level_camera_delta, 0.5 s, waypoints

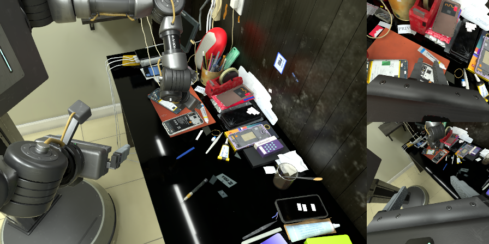R -155 460 339, 12 66 74, 98 3 -18, 110. L 80 810 810, 47 77 43, 65 2 -76, 26. Camera 879, 3 75 66, 100 -4 0

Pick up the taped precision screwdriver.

R517531508500500500460 L500500500500500500500
